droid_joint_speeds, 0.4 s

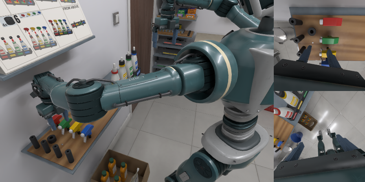R joints 114 2 -88 78 -67 97 -101, 411 69 355, 0 0 -100, 0 -100 0, 110. L joints 68 85 -81 71 93 -78 13, 368 629 103, -1 0 -100, 46 -89 0, 52. Torso joints 482. Base. Camera -226 581 611, 72 -40 -56, -48 -88 1

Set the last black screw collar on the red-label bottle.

[0.00, 0.00, 0.00, 0.00, 0.00, 0.00, 0.00, 0.00, 0.19, -0.35, -0.19, -0.89, 0.09, -0.03, -0.10, 0.53, 0.000, 0.000, 0.000, 0.000]
